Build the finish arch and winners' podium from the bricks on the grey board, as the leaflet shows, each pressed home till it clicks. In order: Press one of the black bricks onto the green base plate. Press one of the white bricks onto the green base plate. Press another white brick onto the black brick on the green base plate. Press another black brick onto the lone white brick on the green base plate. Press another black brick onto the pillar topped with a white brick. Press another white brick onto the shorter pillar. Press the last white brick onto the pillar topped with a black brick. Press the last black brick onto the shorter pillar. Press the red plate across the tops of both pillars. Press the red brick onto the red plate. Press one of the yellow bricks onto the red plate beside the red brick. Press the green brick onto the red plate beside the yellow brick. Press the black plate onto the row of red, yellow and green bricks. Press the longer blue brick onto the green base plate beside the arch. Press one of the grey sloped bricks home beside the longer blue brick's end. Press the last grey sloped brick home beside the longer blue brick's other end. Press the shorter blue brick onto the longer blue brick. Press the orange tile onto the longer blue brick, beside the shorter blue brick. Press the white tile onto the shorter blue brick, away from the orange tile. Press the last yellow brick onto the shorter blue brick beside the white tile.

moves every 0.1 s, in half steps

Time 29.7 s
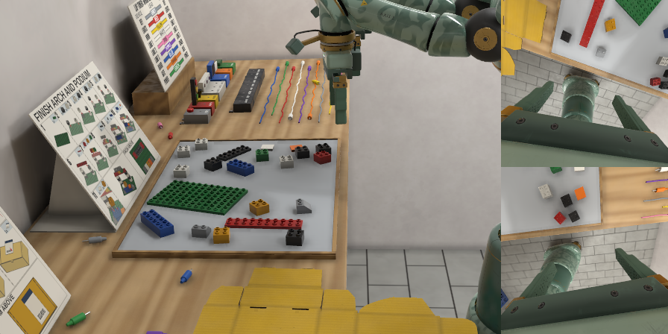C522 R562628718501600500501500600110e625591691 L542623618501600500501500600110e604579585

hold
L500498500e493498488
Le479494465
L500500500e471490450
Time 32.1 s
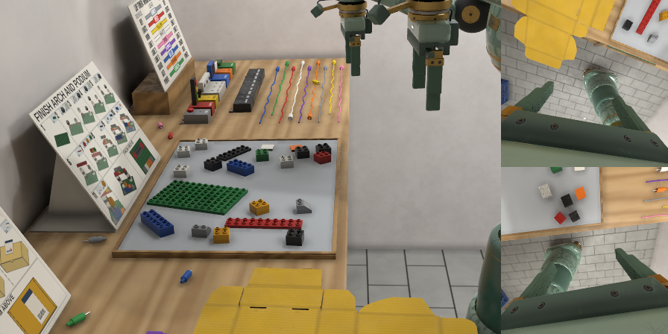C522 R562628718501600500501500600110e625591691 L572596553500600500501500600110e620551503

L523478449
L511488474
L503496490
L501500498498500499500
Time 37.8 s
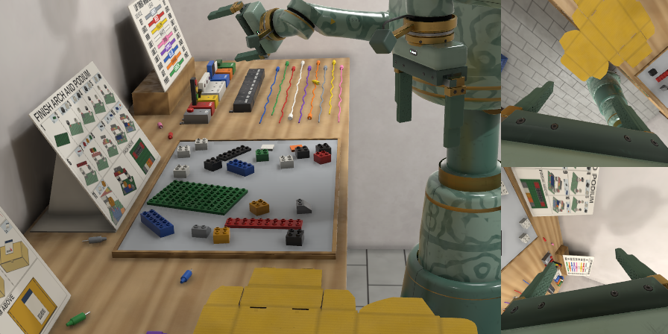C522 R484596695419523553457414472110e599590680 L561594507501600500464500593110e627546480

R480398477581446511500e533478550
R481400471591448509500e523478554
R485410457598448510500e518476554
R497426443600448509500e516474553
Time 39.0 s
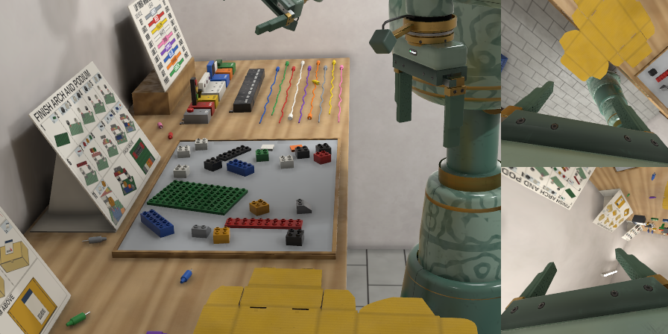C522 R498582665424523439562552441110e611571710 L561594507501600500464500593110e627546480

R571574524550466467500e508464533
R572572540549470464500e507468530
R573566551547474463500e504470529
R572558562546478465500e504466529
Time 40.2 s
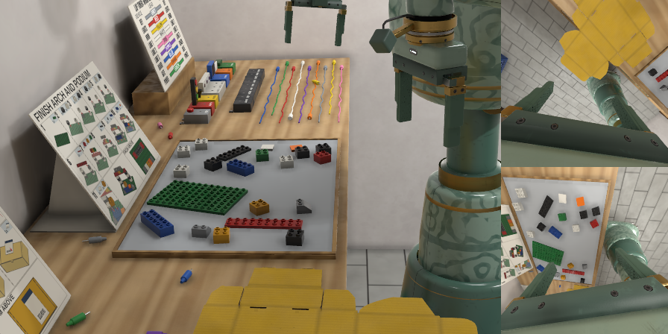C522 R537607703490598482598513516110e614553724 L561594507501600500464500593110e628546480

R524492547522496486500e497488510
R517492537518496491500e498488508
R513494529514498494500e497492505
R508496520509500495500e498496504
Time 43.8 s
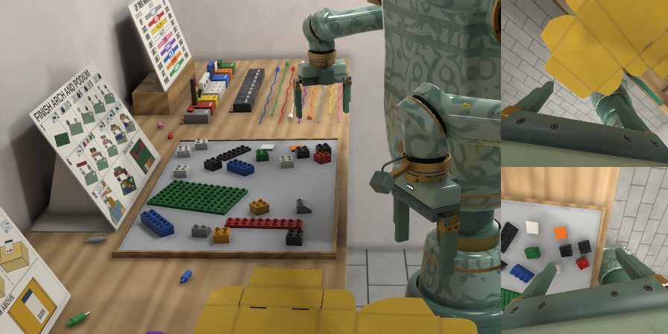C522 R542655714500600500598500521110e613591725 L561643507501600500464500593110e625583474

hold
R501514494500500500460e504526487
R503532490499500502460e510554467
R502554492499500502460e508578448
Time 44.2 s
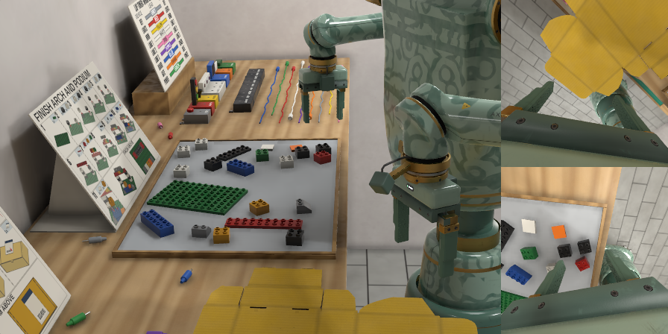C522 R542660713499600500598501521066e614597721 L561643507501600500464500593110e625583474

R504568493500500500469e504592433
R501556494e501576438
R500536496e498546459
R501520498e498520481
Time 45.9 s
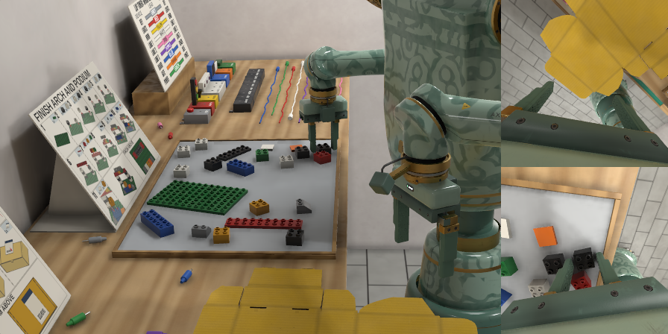C522 R542677712500600499597500522044e614616706 L561644507501600500464500593110e625583474

hold
hold
R502500501500500500460
R502500501500500500460
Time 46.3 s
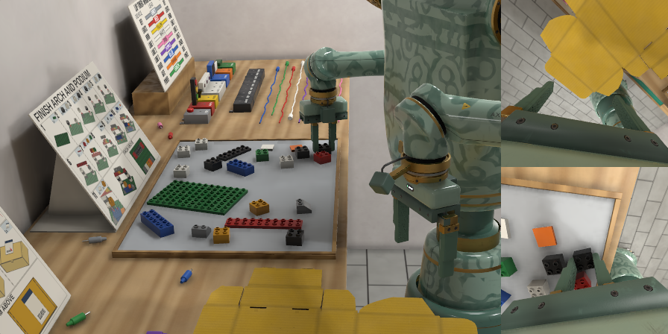C522 R542678712500600500597500522031e614617705 L561643507501600500464500593110e625583474

R499500502500500500469
hold
R498496499
R495478497500498500500
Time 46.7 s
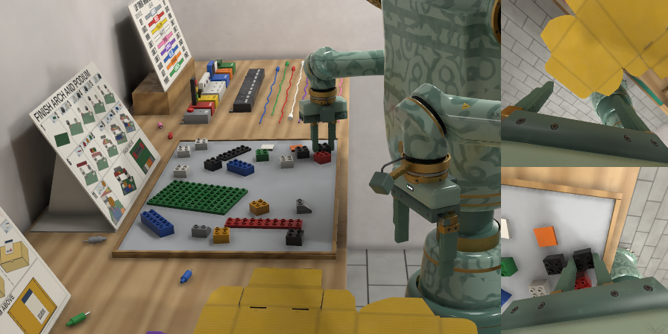C522 R542677712500600500597500522031e614617706 L561643507501600500464500593110e625583474

R484460492500494500500
R457456479500486500500
R428462465500476500500
R412476457500472500500e406508550
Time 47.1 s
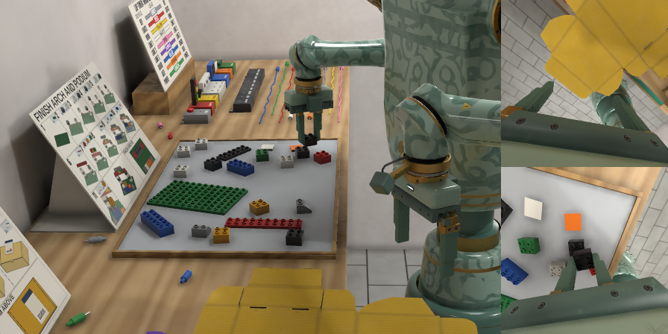C522 R531668707500600500594500535031e605614715 L561643507501600500464500593110e625583474

R408488452500472500500e395514537
R408492452500472500500e392512529
R409494453497472501500e392510520
R408494452497472501500e393508510
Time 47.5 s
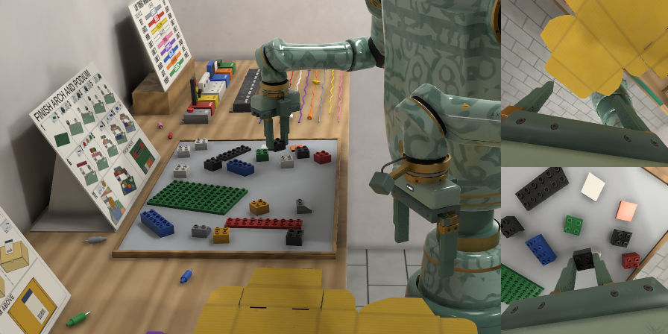C522 R513667697501600500585499552031e581617721 L561644507501600500464500593110e625583474

R408494452499472502500e394506499
R408494452499472502500e397506487
R408496450499472502500e401508476
R408496450497472501500e406510465
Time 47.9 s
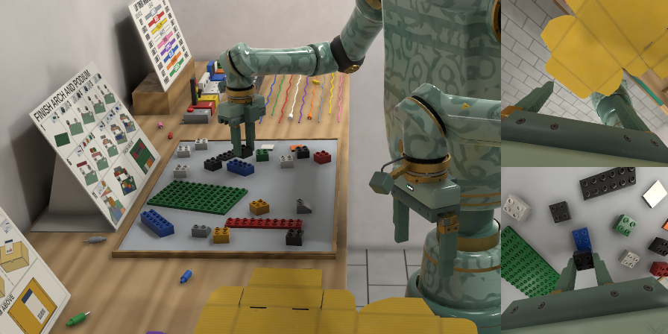C522 R491667686501600501571499571031e557617719 L561643507501600500464501593110e625583474

R408494450496472503500e411514454
R408494450498472504500e416514443
R408496448499470502500e417512433
R408500448499470502500e419510424
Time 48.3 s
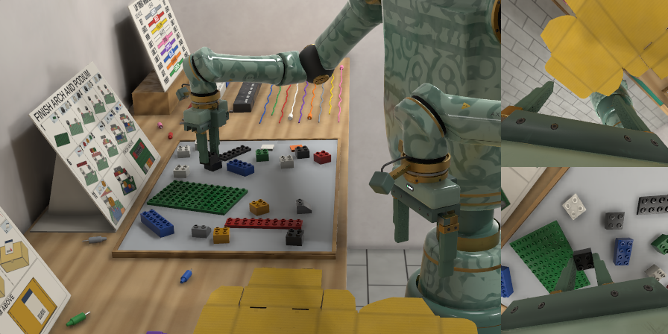C522 R471666676501600500554500584031e538620707 L561643507501600500464501593110e625583474

R411504450499472502500e426506424
R424514456499476502500e440502428
R442524465499482502500
R467528477501490503500
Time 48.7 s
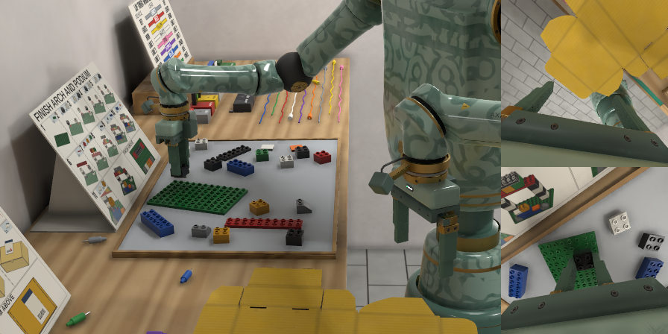C522 R456670668501600500541500591031e524620692 L561643507501600500464500593110e625583474

R486526488
R498520495499498502500
R502512496
R501506498
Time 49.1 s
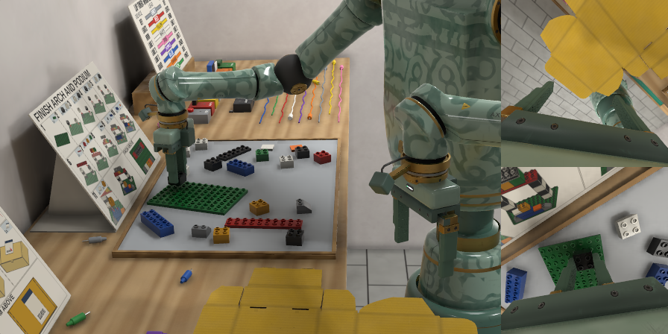C522 R455674667500600500540500592031e523620689 L561643507501600500464500593110e625583474

hold
hold
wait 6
R503502504
R504504506
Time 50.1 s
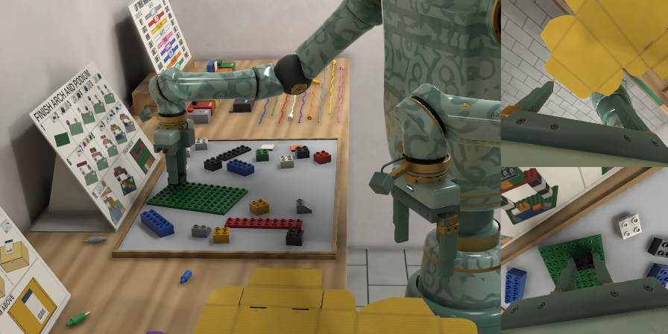C522 R455674667500600500540500592031e523620689 L561644507501600500464500593110e625583474

R504504506498502499500
R504504506
R502506505
R501506503
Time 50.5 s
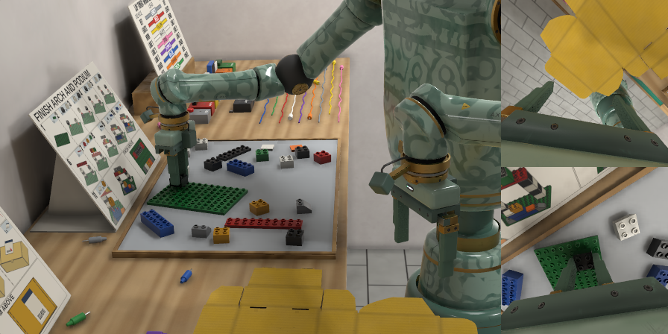C522 R456675668501600499540500591031e524621690 L561644507501600500464500593110e625583474

R502506501
R502506501
R500510500
R500512500
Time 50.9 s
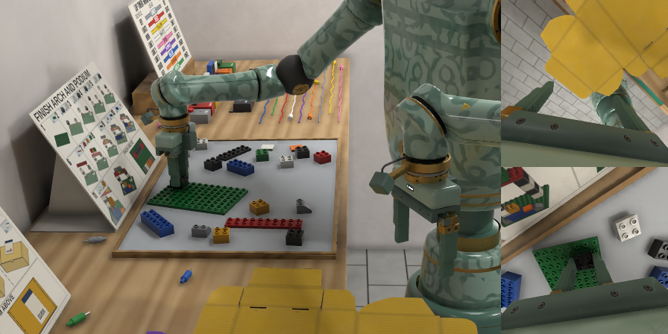C522 R456676669501600499540501591031e524621690 L561643507501600500464500593110e625583474

R500516500 L500500500
R502518501
hold
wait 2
R502508501
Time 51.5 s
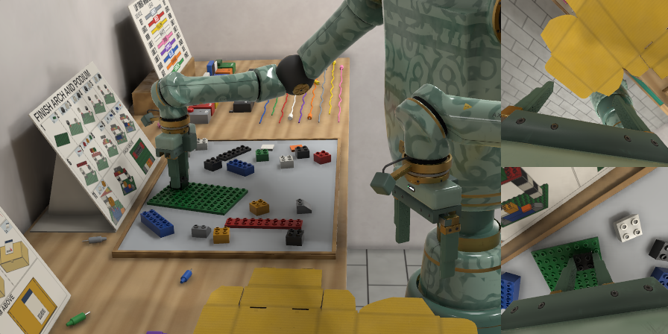C522 R456677669500600499540501591031e524621689 L562644507501600500464500593110e625583474

R502502501500500500517
R502500501
hold
hold
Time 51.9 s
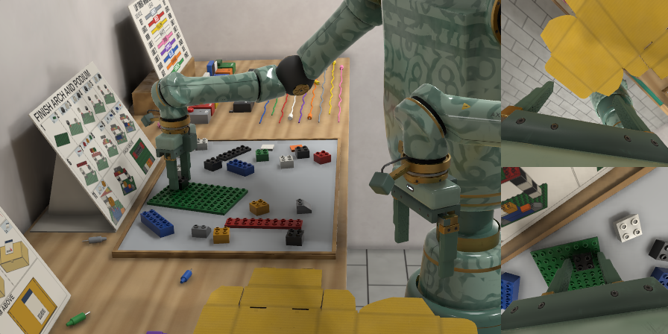C522 R456677669501600499540500591048e524621690 L561644507501600500464500593110e625583474

R500494500
R504474502500498500500
R513452506500494500500
R539442517500488500500
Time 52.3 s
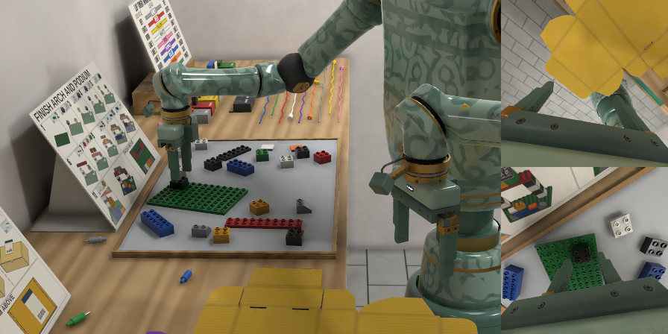C522 R457672669500600499539501592048e525620692 L561644507501600500464500593110e625583474

R566440528500484500500
R586460538500480500500
R597484543501480498500e576490577
R601498543501480498500e584490570
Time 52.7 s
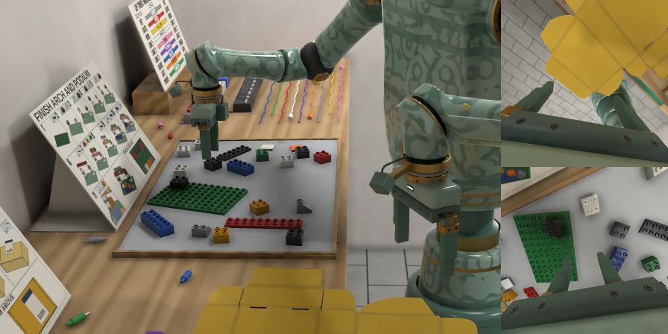C522 R477663678499600500524501597048e538619709 L561643507501600500464500593110e625583474

R601502543501480498500e589486564
R601502543501480498500e593486555
R605502545501480498500e600486545
R603506544501480498500e606490530
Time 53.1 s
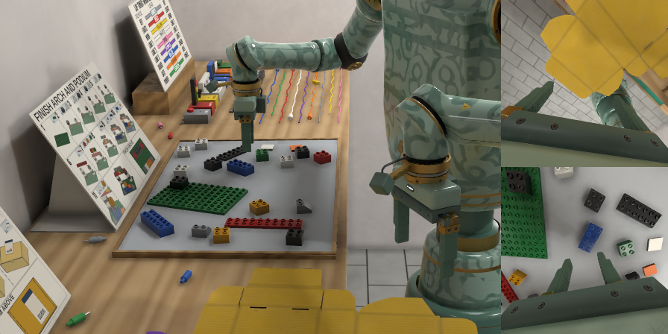C522 R499663687499600499508501600048e559616721 L561644507501600500464500593110e625583474

R601508543502480496500e612498513
R591516541502482496500
R579526534501484498500
R551528523501490498500
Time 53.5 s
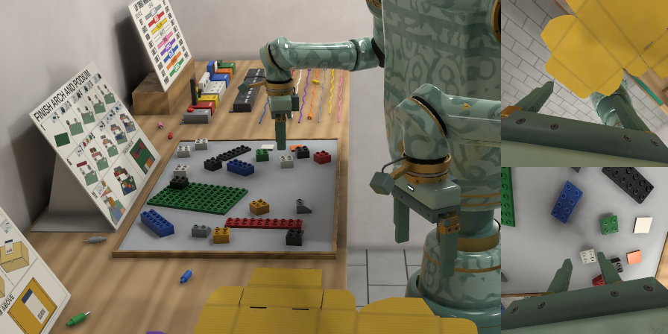C522 R517667695500600499495501600048e582617721 L561644507501600500464500593110e625583474

R524528510501496498500
R507522504e512514484
R504514502
hold
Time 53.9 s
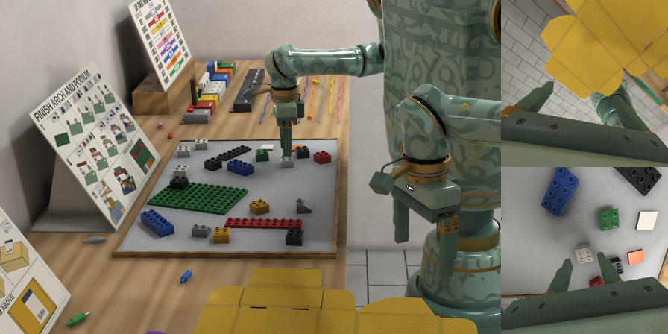C522 R519671696500600499494501600048e587619718 L561644507501600500464500593110e625583474

hold
hold
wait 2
R500508500500498500500
R503516499
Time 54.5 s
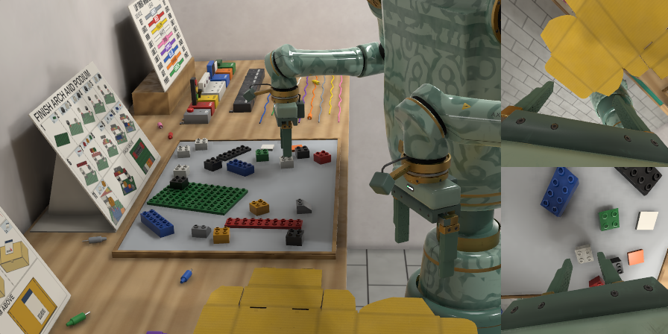C522 R518672696500600499494501600048e587619718 L561644507501600500464500593110e625583474

R503522499
R502526501
R500522500
R500514500
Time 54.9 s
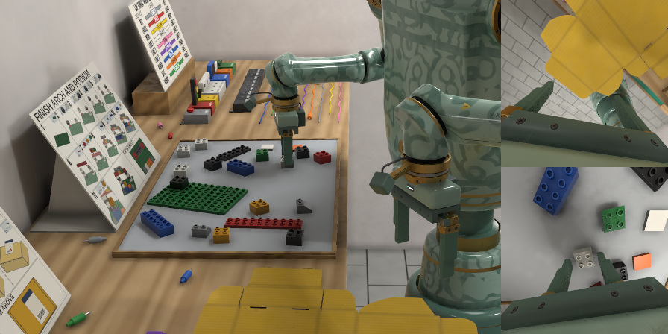C522 R519677696500600499493501600048e588621715 L561644507501600500464500593110e625583474

R500508500
hold
hold
R500500500500500500460
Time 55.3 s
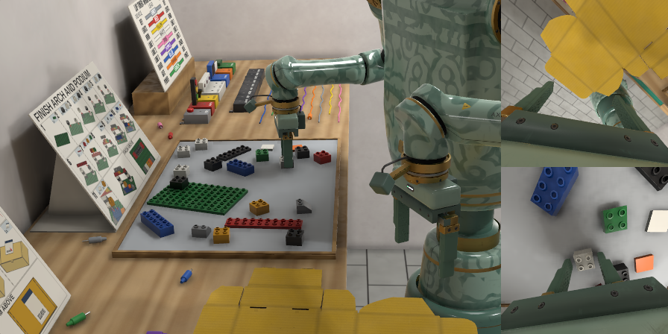C522 R519678696500600499493501600048e588622715 L561644507501600500464500593110e625583474

R500500500500500500460
R500500500500500500466
hold
R498498499
R490488488500502500500
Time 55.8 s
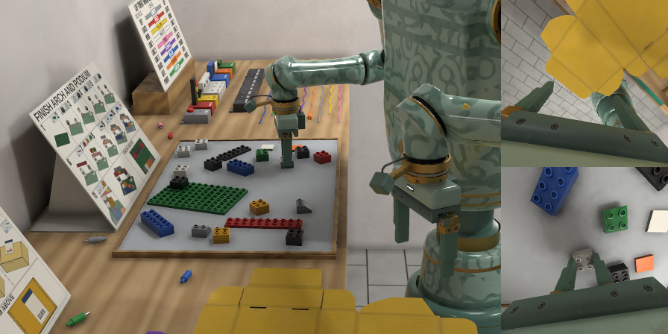C522 R519678696500600499493501600031e588622715 L561644507501600500464500593110e625583474

R478478476500508500500
R460474454500516500500e445512499
R445476435500522500500e421518492
R437480429500524500500e410516489
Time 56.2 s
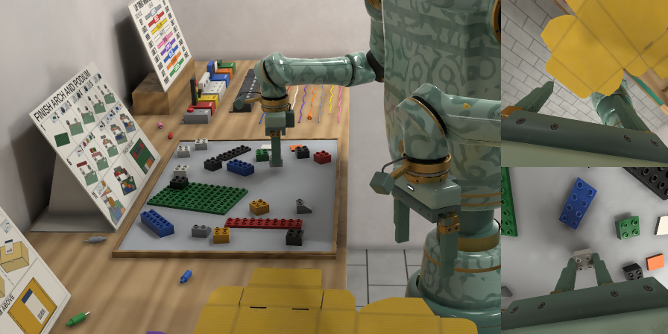C522 R511673686500600500505500600031e576624715 L561644507501600500464500593110e625583474

R435480428497524501500e409514482
R436480426497526501500e410512474
R438482427497526501500e413510464
R438486427497524501500e417512455
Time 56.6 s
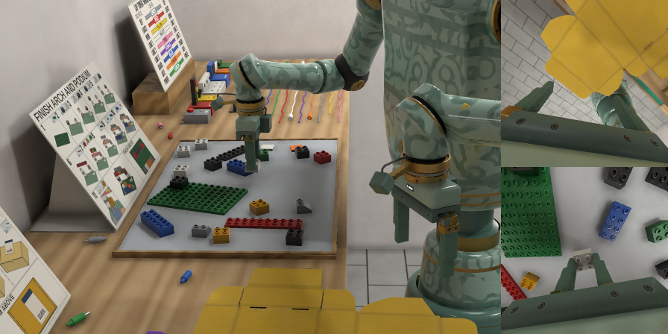C522 R497669670500600500524499597031e556626709 L561643507501600500464501593110e625583474

R438490427497524501500e424512447
R448502439497522501500e444514446
R462516455499516502500e469516449
R481522475499508502500
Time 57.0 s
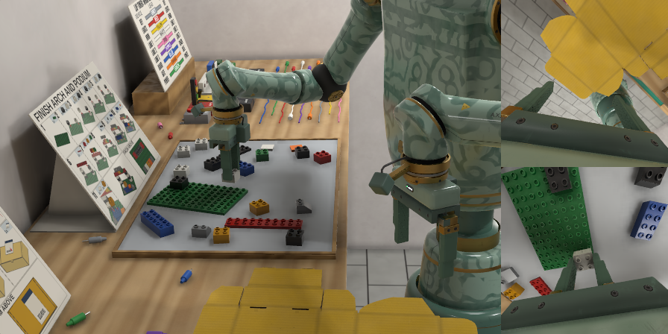C522 R486670658501600500538500593031e543629697 L561644507501600500464500593110e625583474

R494522490
R501518498
R502510501
R500504500500502500500
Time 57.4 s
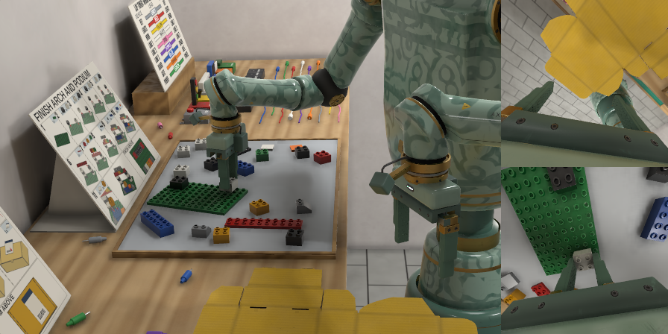C522 R485674656500600500540500592031e544631695 L561644507501600500464500593110e625583474

hold
hold
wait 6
R503502499
R503504499
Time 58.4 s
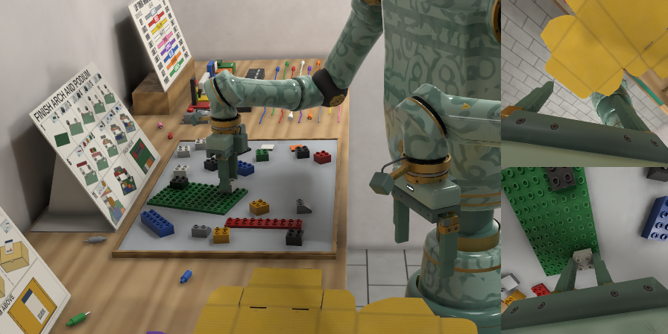C522 R485674656500600500541500591031e544631695 L561644507501600500464500593110e625583474

R503506499
R501506498
R500506500
R500508500
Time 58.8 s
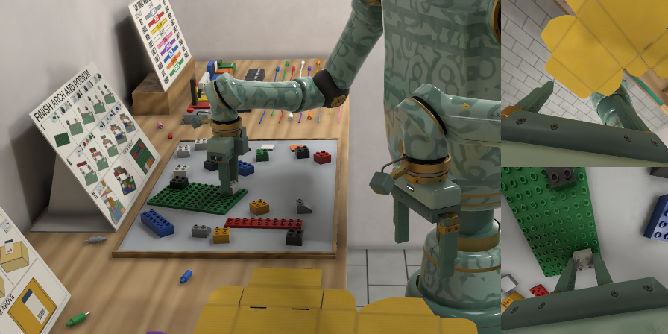C522 R485676656500600500540500591031e544631694 L561644507501600500464500593110e625583474

R502510501
R502514501
R502518501
R502516501499500497500
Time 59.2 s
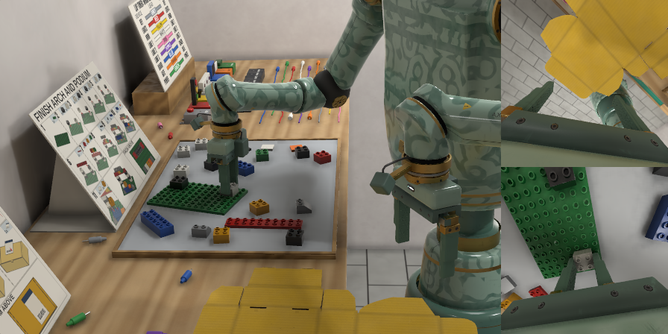C522 R485677656500600500540500591031e545631694 L562644507501600500464500593110e625583474

hold
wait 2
R502508501
R502502501501500498517
R502500501
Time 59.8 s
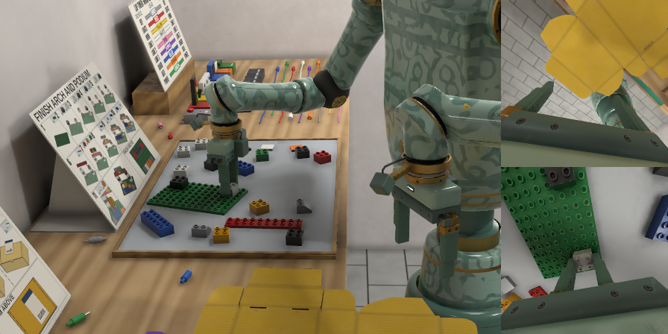C522 R485677656500600500540500591031e544631694 L561644507501600500464500593110e625583474

hold
hold
R500496500
R501478503498498499500
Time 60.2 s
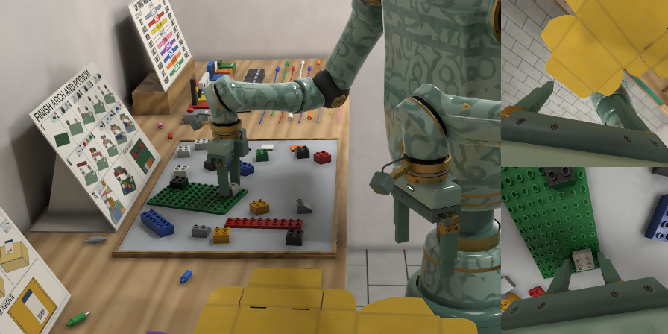C522 R485677656501600500540499591048e544631694 L561643507501600500464500593110e625583474

R499456511500496500500e491490513
R492442534500492500500
R487440558500490500500
R481456580500488500500e497468547
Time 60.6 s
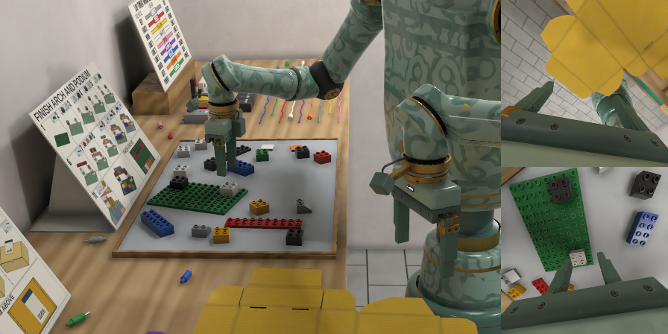C522 R483666663500600500535500594048e542626701 L561644507501600500464500593110e625583474

R478478594500486500500e508478538
R479494597500486500500e513484529
R478500599501486498500e511488523
R478502599501488498500e507490517
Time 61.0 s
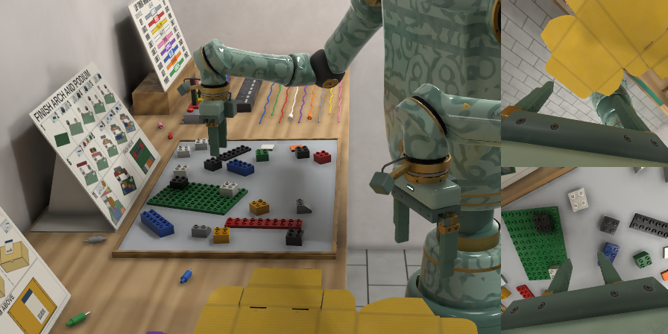C522 R478663683501600499525500597048e544623708 L561644507501600500464500593110e625583474

R478502599502488501500e502490514
R478500599502486501500e498488513
R478502599502486501500e492488512
R478502599502488501500e487484509
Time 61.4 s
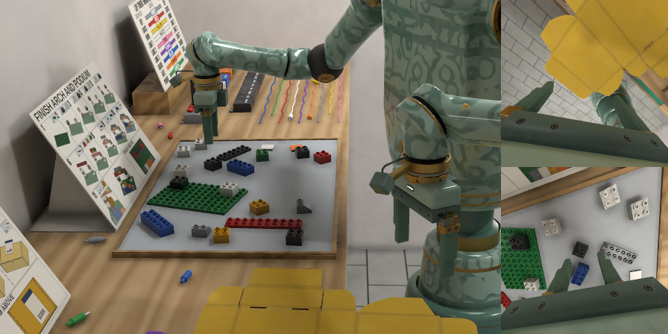C522 R473663705500600499515501599048e543620711 L561644507501600500464500593110e625583474

R478502599502488501500e480480508
R476504598502486501500e475476510
R478508594502486501500e470474507
R481516580502490501500
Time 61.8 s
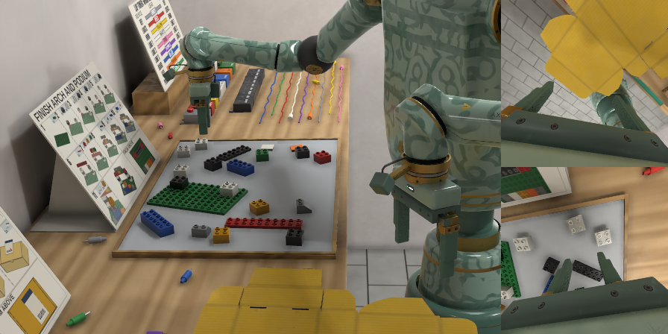C522 R467664726501600499505501600048e537615712 L561644507501600500464500593110e625583474

R485524562502492501500
R490526538504494502500
R496522518
R497516505
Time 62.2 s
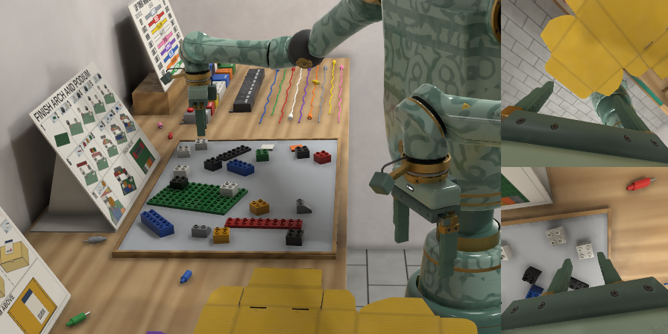C522 R465669735500600499501501600048e533611712 L561644507501600500464500593110e625583474

R500512500
hold
hold
hold
hold
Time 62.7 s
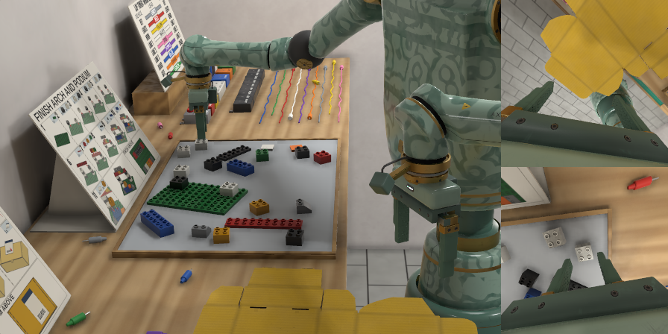C522 R465671736500600500501500600048e533612712 L561644507501600500464500593110e625583474

hold
R497508501
R495516502
R497522501
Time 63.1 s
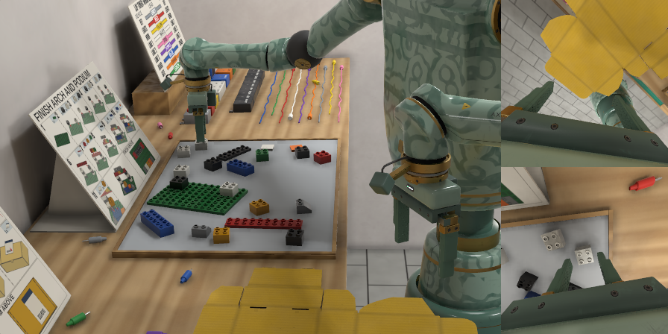C522 R464673736500600500501500600048e532612711 L561644507501600500464500593110e625583474

R500526500500498500500
R500520500
R500514500500500500500
R500508500
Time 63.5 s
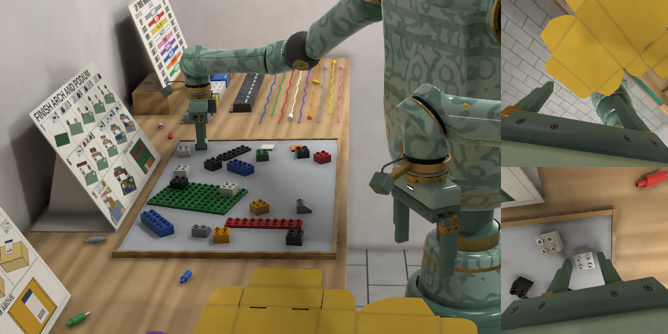C522 R464678736500600499501501600048e531612710 L561644507501600500464500593110e625583474

R500504500
hold
hold
R500498500500500500460
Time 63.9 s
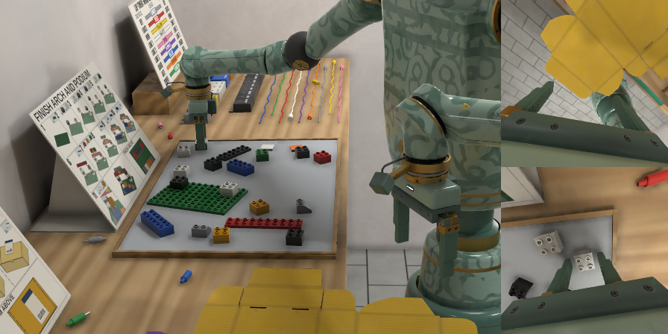C522 R464678736500600500501500600046e530612710 L561644507501600500464500593110e625583474

R500498500500500500460
R502498501500500500469
hold
R500496500
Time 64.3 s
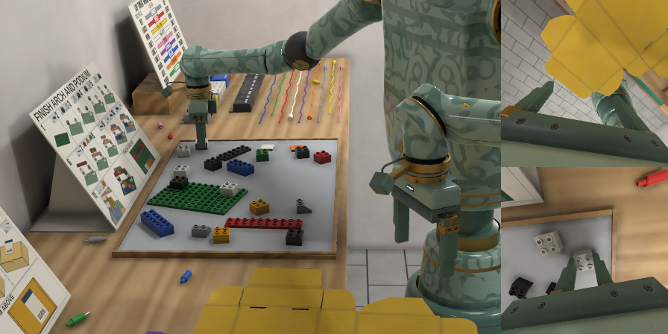C522 R464678736500600500501500600031e531612710 L561644507501600500464500593110e625583474

R499482488500502500500
R496466471500506500500
R492464443500510500500
R488466416500516500500
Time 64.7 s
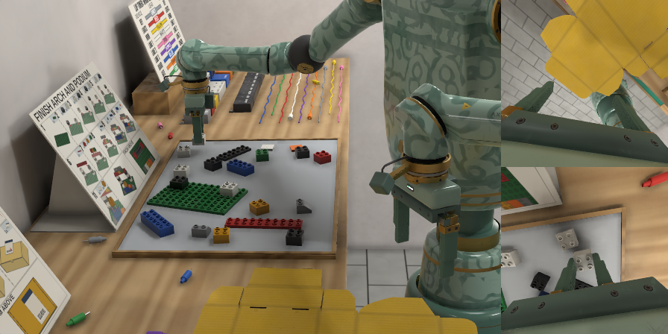C522 R463672729500600500505500600031e533614709 L561643507501600500464500593110e625583474

R487474400498518499500
R486480397498518499500
R486482397498518499500
R486482397498518499500
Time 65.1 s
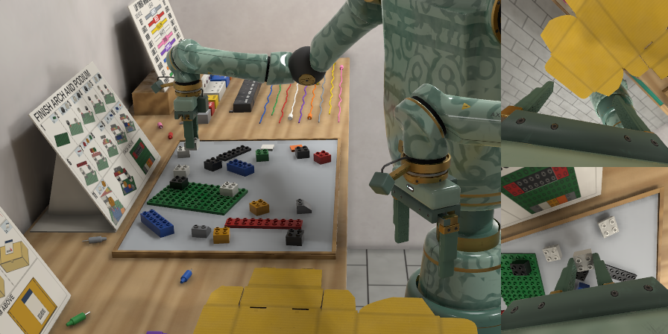C522 R461667707500600500518500598031e532619703 L561644507501600500464500593110e625583474

R485482395498518499500
R484482396498516499500
R486484397498516499500
R487490400500518500500e477512442
